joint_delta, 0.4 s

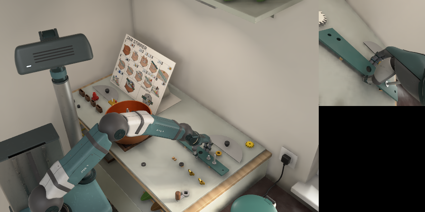R joints -93 50 79 13 -5, 12 698 33, 5 2 -100, -12 99 1, 42, tips 15 18 124, 24 74 125, 7 75 125. Torso joints 624. Base. Camera 915 -18 1270, -67 38 -64, 52 86 -4

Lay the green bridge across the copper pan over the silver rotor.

R514454528514501485t503532491i498483496m499484495
